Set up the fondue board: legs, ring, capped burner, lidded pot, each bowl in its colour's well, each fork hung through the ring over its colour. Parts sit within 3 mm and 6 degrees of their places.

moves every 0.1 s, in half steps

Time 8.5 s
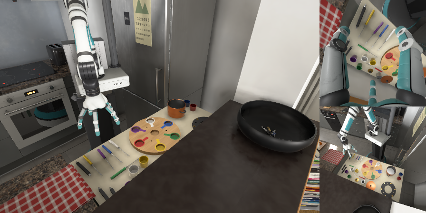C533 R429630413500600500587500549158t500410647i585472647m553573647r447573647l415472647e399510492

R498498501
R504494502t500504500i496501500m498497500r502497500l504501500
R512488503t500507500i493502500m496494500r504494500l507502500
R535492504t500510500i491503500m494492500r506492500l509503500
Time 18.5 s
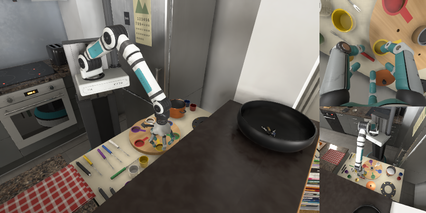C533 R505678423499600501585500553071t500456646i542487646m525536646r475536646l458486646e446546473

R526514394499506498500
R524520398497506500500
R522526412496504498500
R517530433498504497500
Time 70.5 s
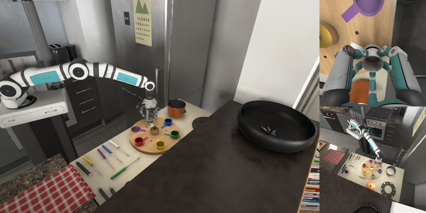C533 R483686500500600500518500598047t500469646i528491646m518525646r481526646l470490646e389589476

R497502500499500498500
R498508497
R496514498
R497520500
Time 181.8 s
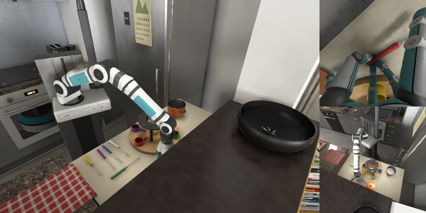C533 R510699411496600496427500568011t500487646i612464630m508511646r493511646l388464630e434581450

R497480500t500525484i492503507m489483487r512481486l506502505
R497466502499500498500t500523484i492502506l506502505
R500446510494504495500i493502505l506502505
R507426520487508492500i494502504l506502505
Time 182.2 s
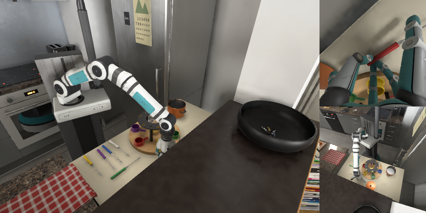C533 R510692412498600494428503569009t500488646i603467638m507511645r494511646l395466636e431576451

R513408535478512487500i494502504r511480486l506502504
R517398547472516479500i494502504m491483488r511480485l505501503
R521394552471518471500i494502504m491484488
R522396553475518466500t500521486m490485488r510481486l505501503
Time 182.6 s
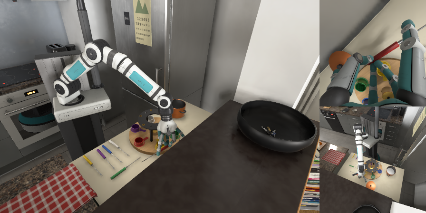C533 R515671420512596474438527574006t500490645i596469642m506510645r495510646l402468641e423559463

R523398555480518463500
R523400555486518461500
R523400555489518458500
R523400555494516458500
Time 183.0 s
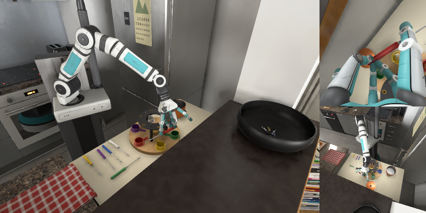C533 R521648432535585460461552576006t500490645i594470644m506510645r495510646l405469643e411546474

R524402557498516457500
R526402555501516457500
R527402557504514458500
R526402558507514455500
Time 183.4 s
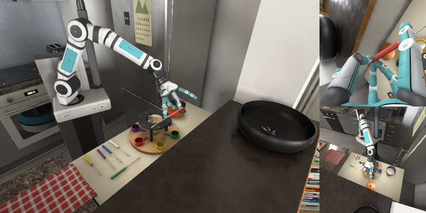C533 R528626445555570455488560579006t500490645i594470644m506510645r495510646l406469643e401539481

R526402558508514454500
R526402558511512454500
R527404557514512455500
R527406557516512454500
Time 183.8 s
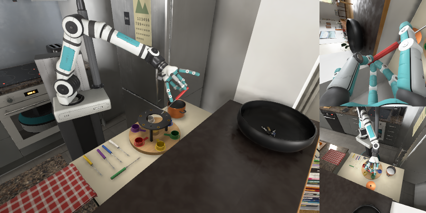C533 R535605458572551453516553583006t500490645i594470644m506510645r495510646l406469643e394536485

R528404559516510451500
R530404560518508450500
R528406561522504449500t500520486r509480485l501501500
R528410561524500448500
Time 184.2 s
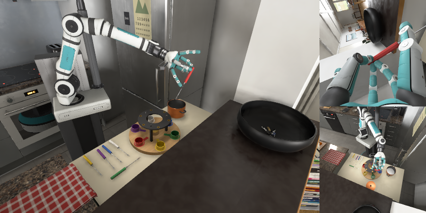C533 R542583471584529454537531588006t500490645i594470644m506510645r495510646l406469643e392535488

R527420557526498451500l502501501
R526436553525496457500l503501501
R519462536517496470500
R510488520511496484500t500520487l503501501
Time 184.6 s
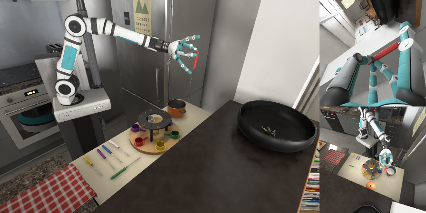C533 R548569482591509459541503591006t500490645i594470644m506510645r495510646l410471644e394536490

R502496509
R497498502500498497500
hold
hold
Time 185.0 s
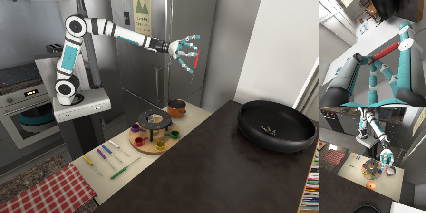C533 R549569484592507461540500592006t500490646i594470644m506510645r495510646l411471645e395536490

hold
hold
R498498497m489484487r509481486
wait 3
B500498500
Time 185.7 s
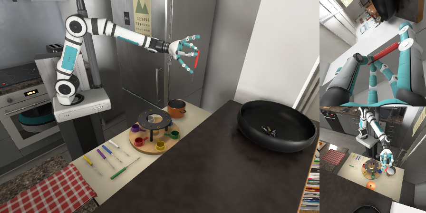C533 R549569483592507461540500592006t500490646i594470644m506510645r494510646l411471645e395536490

B499490500
B498478500
B497467500
R489494496 B496458500
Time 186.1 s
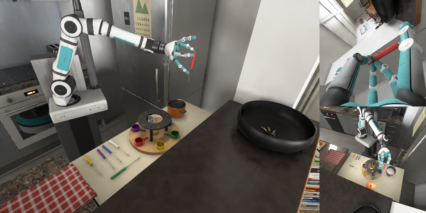C533 R541569480592507460540500592006t500490646i594470644m506510645r494510646l411471645e386536487

B495450499
Rt500519487m488484486 B494444499
B494439500
B494436500
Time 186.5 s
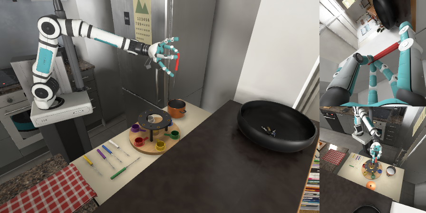C533 R518569470592507460540500592006t500489646i594470644m506510645r494510646l411471645e364536477

B494436499
B493438499
B494441500
B495445500
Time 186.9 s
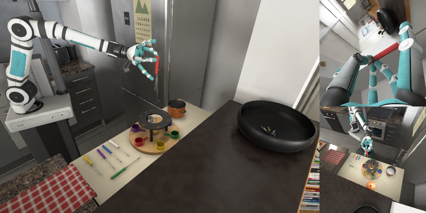C533 R492569459592507460540500592006t500489646i594470644m506510645r494510646l411471645e338536466

B495452500
B496461499
Rm488483485r508481487 B497471499
B498482500
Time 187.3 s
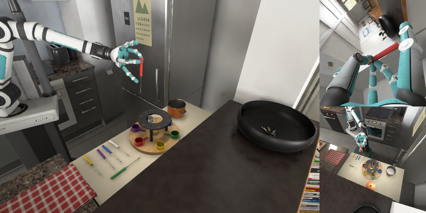C533 R475569451591507460540500592006t500489646i594470644m506510645r494509646l411471645e322537459

B499492500
hold
hold
hold
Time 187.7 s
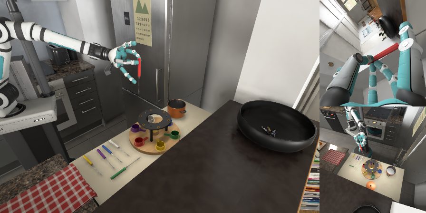C533 R475570451591507460540500592006t500489646i594470644m506510645r494509646l411471645e320537458

hold
R494508499
R497528500499500498500
R498552501
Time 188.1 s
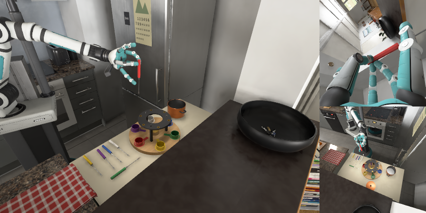C533 R474572450591506460540500592006t500489646i594470644m505510645r494509646l411471645e321537458

R497574502498500497500t500519488m488482484r509482487
R497592502498500494500
R497606502498500494500
R497610502
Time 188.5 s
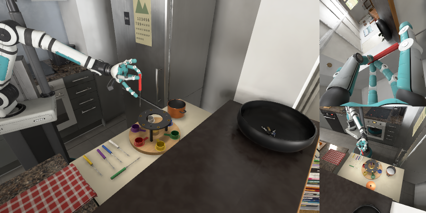C533 R474592451592503460540500592006t500489646i594470644m506510644r494509646l411471645e328541460

R497608502498500497500
R497596502496500495500
R497582502499500496500
R497556502500500497500
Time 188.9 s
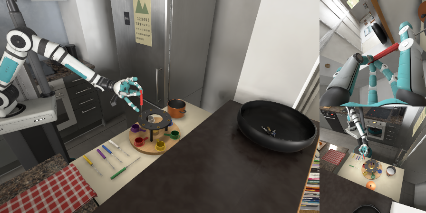C533 R474614452592500460540500592006t500489646i594470644m506510644r494509646l411471645e339548462

R496532501499500498500
R497514500
hold
hold
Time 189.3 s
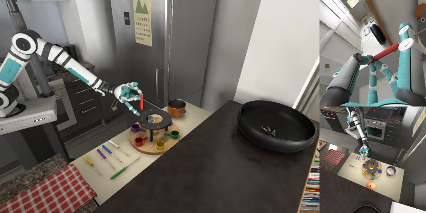C533 R474619452592499460540501592006t500489646i594470644m506510644r494509646l411471645e342551463

Rt499519488m487481483r508482488
hold
hold
hold
hold
